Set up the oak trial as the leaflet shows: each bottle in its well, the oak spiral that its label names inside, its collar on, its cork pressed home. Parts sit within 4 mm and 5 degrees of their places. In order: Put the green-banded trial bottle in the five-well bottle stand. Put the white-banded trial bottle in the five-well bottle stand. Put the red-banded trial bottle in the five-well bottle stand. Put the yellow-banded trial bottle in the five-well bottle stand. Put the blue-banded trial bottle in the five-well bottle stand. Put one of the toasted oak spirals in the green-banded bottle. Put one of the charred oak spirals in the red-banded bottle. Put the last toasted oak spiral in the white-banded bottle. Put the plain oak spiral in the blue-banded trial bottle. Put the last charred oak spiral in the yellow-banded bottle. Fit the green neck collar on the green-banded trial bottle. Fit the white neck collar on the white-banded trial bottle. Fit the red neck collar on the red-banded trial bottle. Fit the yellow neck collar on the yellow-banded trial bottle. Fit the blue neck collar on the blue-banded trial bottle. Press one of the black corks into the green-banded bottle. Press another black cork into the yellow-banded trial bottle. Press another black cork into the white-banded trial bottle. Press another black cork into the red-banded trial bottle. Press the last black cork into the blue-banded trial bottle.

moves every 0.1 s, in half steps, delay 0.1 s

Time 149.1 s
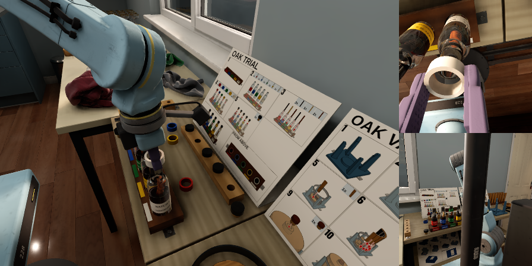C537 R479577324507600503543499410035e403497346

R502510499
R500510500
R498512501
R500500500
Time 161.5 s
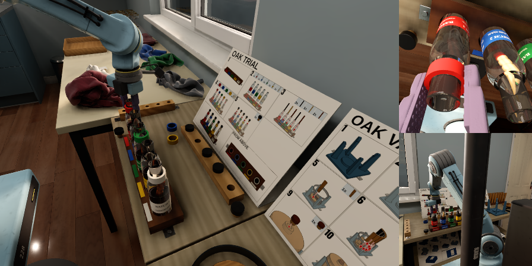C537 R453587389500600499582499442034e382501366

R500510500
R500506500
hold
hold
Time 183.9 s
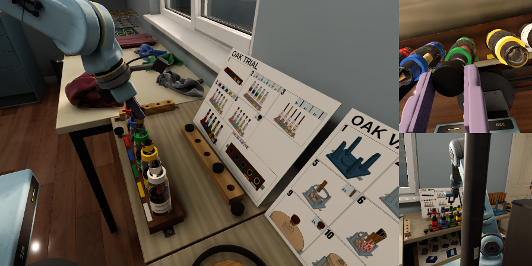C537 R465571357531594513542499409029e376489345

hold
R500500500500500500500
hold
R500502500
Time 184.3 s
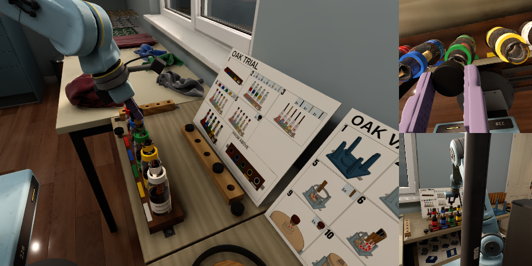C537 R465571357531594514542499409029e375488344

R500506500499500498500
R500508500
R500510500
R499512498
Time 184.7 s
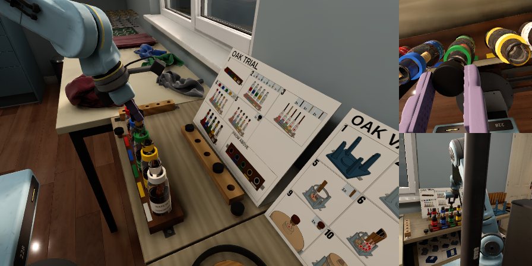C537 R465572357532594513542498409029e375489345

R500512500
R500512500
R502512499
R500512500
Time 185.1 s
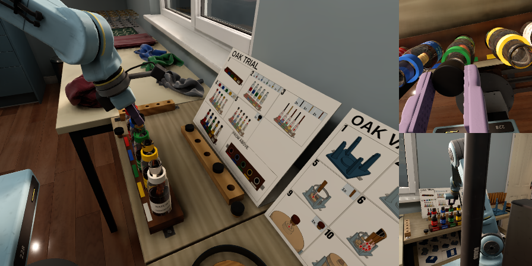C537 R465575357532594513542498409029e376489345

R500510500
R500510500
R500512500
R500512500
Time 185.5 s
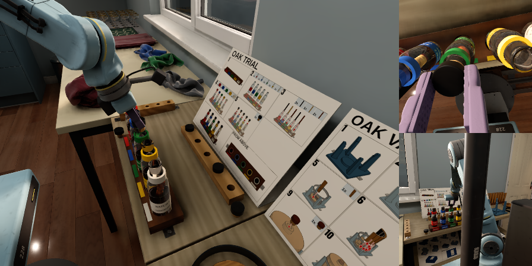C537 R465577357532594513542498409029e377490347

R500512500
R500516500
R500500500
hold
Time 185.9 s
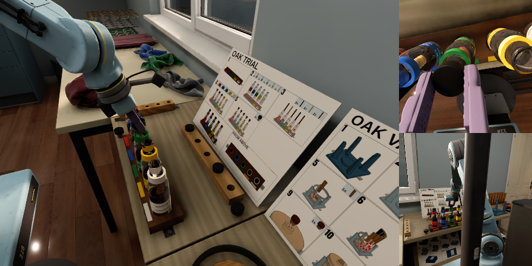C537 R465578357532594514542499409029e378490346

hold
hold
hold
hold
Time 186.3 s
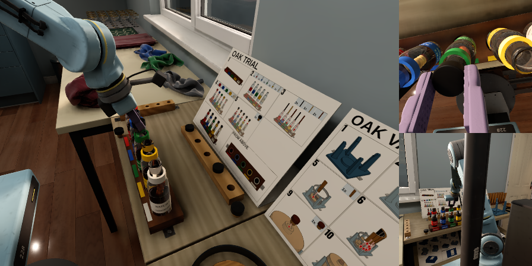C537 R465578357531594514542499409029e378490346

R500496500
R500492500
hold
hold
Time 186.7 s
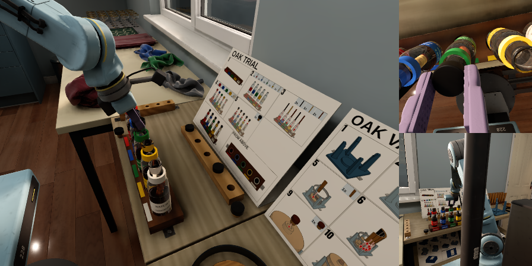C537 R465577357532594513542499409029e377490346

hold
R499502498
R499504498500500500512
hold
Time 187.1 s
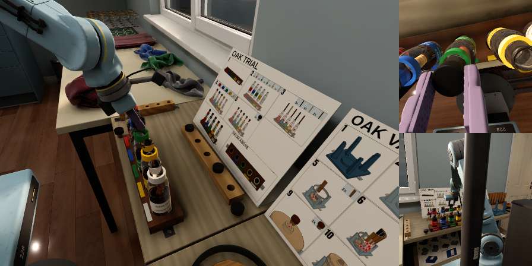C537 R465577357532594514542499409029e377490346

hold
hold
hold
hold
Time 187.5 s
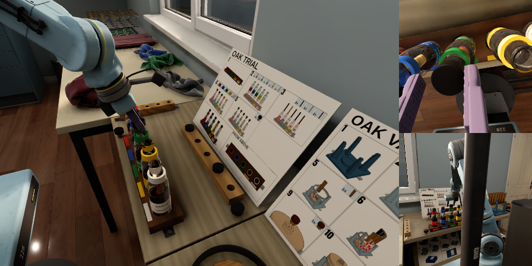C537 R465577357532594513542499409042e377490346

R503474498
R512454496
R541480496498500501500e526516533
R572524498498500504500e568540565
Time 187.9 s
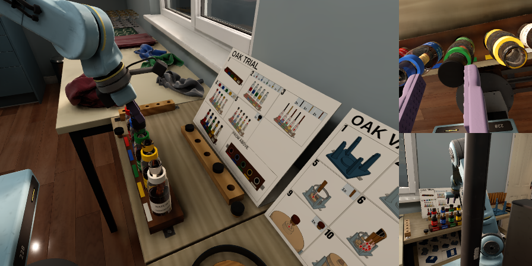C537 R467571356532594514543499410042e376489345

R588552499496500505500
R584558494498500504500
R584562497500500503500
R587564498500500503500
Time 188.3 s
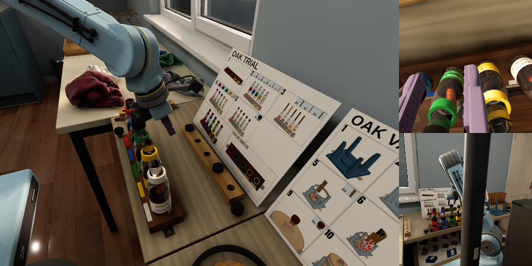C537 R485582356528595511543498410042e394499357

R587564498498500504500
R585564499498500504500
R587564498500500503500
R582564498500500503500
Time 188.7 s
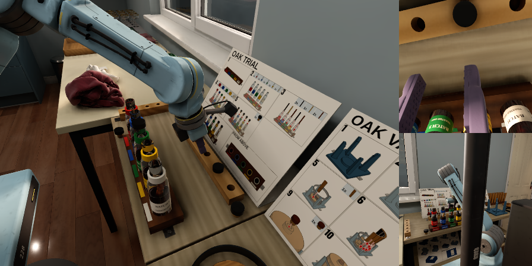C537 R506598355524596510542499409042e419517363

R559558497500500503500
R539550499
R517528500
R504508499
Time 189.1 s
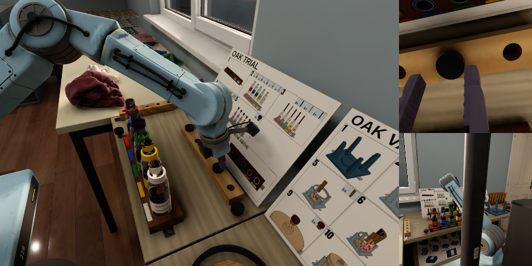C537 R515608355523597510542499409042e428527363

hold
hold
R500510503
R498522504
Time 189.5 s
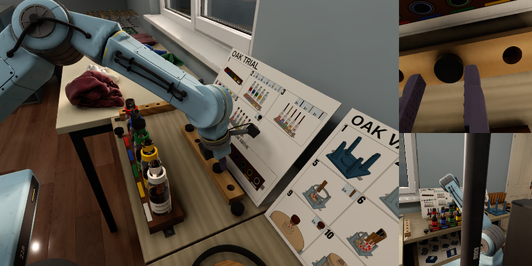C537 R515609355523597510542499409042e429527363

R498530504
R497528502500500500460
R498516501500500500460
R500504503500500500460
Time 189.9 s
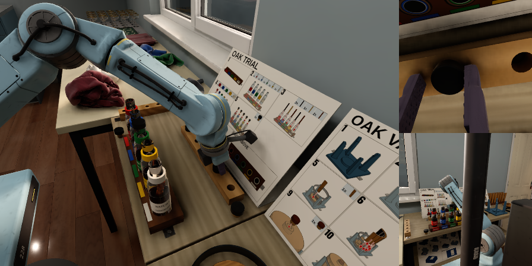C537 R515614356523597510542499409039e430530364

R501500502500500500465
R500500500
hold
hold
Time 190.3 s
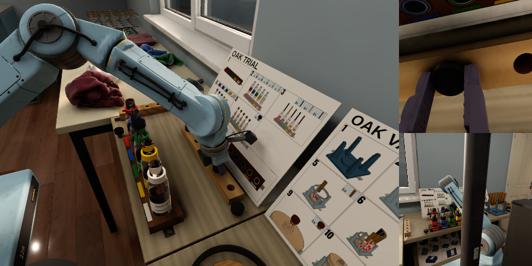C537 R515614356523597510542499409030e430530364

hold
hold
R500472500
R498444501
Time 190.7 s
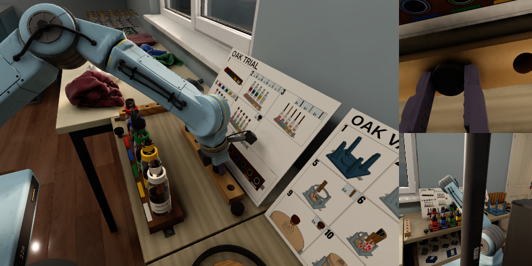C537 R515614356523597510542499409029e430530364

R492416499
R484408494
R462408485
R441420478
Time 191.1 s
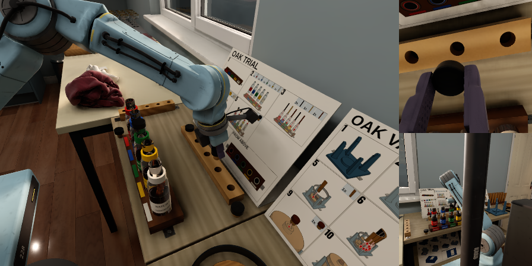C537 R511593354523597510542499409029e422518361

R425436474
R418444470
R412448469
R412448469
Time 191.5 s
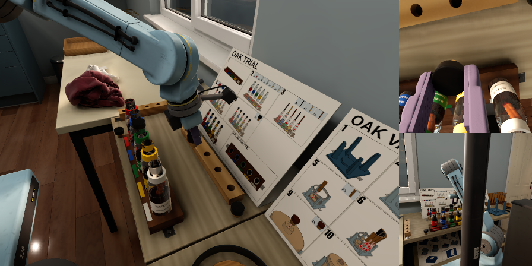C537 R496581349524597510543499410029e410507357

R412448469
R415454470
R431474475
R451494483
